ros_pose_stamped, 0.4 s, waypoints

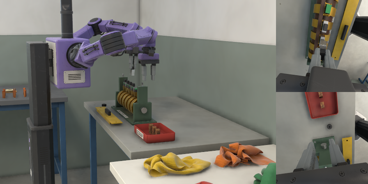R 388 -303 1081, 0 0 -100, -100 7 0, 34. L 432 34 1101, -9 -5 -99, -99 7 9, 12. Base. Camera -384 -2103 1356, 36 92 -17, 93 -37 0
right_pose: {position: {x: 0.3880, y: -0.3032, z: 1.0813}, orientation: {x: 0.683, y: -0.731, z: 0.001, w: 0.001}}
right_gripper: {position: 0.0342}
left_pose: {position: {x: 0.4317, y: 0.0343, z: 1.1014}, orientation: {x: 0.683, y: -0.728, z: -0.014, w: 0.051}}
left_gripper: {position: 0.0116}
base: {forward: 0.0000, left: 0.0000, turn_left: 0.000}

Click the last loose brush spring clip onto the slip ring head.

right_pose: {position: {x: 0.3882, y: -0.3034, z: 1.0813}, orientation: {x: 0.683, y: -0.731, z: 0.001, w: 0.000}}
right_gripper: {position: 0.0348}
left_pose: {position: {x: 0.4198, y: -0.0570, z: 1.0780}, orientation: {x: 0.682, y: -0.728, z: -0.015, w: 0.071}}
left_gripper: {position: 0.0000}
